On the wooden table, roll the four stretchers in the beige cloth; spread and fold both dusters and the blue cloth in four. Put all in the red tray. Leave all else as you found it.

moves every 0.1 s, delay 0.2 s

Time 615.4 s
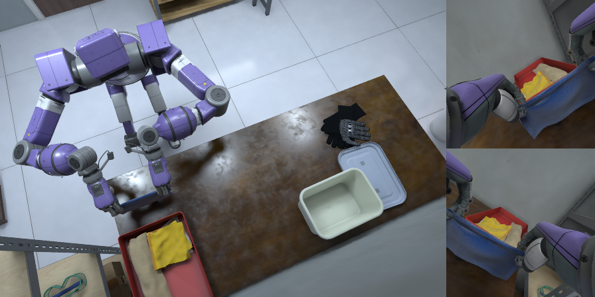C569 R402769296517594470536466413003t516542622i524560624m506559624r490543556e316760346 L443769313508594467467534588002t517458622i523441625m506441624r489457556e494742393

R501500498 L502500498
Ri499496499
hold
hold
R500500500
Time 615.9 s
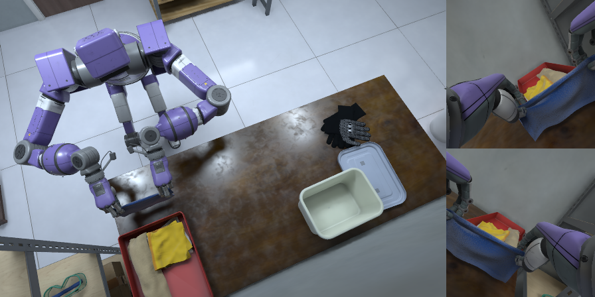C569 R404769295519592465535461415003t516542622i523560625m506560624r490543556e316761346 L444769312510592462468539586002t517458622i523441625m506441624r489457556e494743394

hold
hold
hold
hold
hold
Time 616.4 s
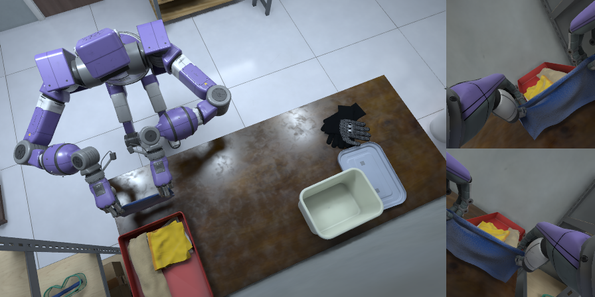C569 R404769295519592465535461415003t516542622i523560625m506560624r490543556e316761346 L444769312510592462468539586002t517458622i523441625m506441624r489457556e494743394

hold
hold
hold
R500501499 L501500500
R501504498498501499500 L502503497498500499500
